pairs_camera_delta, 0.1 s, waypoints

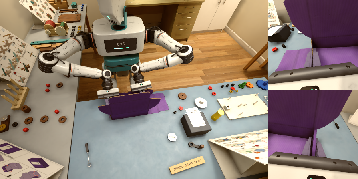R -137 162 809, 16 99 0, -98 16 -11, 18. L 76 117 838, 24 97 -3, -96 23 -17, 3. Base. Camera 771, 1 -59 -81

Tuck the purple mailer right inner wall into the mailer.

R: position x=-1 y=-6 z=-13 rotation rx=-2.9 ry=+0.6 rz=+0.3 grip=+6 | L: position x=+1 y=+2 z=+1 rotation rx=-0.5 ry=+0.2 rz=+0.1 grip=+2 | base forward=+0 left=+0 turn_left=+0.0
